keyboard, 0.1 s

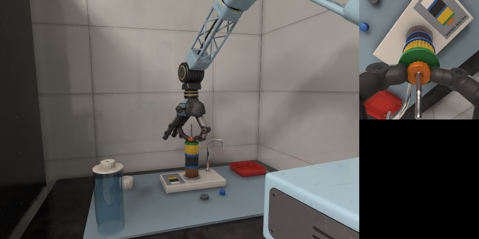R 48 217 957, 0 100 0, -80 0 60, 25, tips 0 -26 157, 30 118 163, 0 22 159, -30 117 163. Camera 415, 0 13 99, 100 1 0

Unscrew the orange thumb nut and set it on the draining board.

> q10 x15 index 0 -2 1 ring 0 -2 2
